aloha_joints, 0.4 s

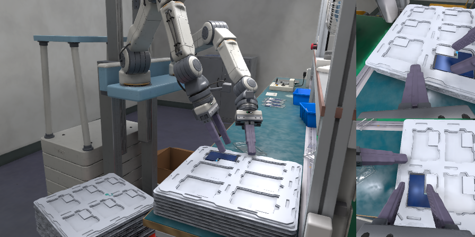R joints 28 37 114 69 22 83, 741 -340 849, 46 14 -88, 12 -99 -10, 47. L joints -35 65 71 98 20 64, 810 -288 826, 36 -67 -64, -88 -47 -1, 0. Torso joints 659. Camera 1024 -1075 1153, -50 82 -28, 85 52 2
[-0.611, 1.129, 1.247, 1.705, 0.353, 1.109, 0.00, 0.497, 0.648, 1.989, 1.202, 0.379, 1.441, 0.59, 0.659]

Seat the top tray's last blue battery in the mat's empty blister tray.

[-0.613, 1.144, 1.242, 1.671, 0.344, 1.141, 0.00, 0.498, 0.702, 1.991, 1.336, 0.363, 1.295, 0.59, 0.659]
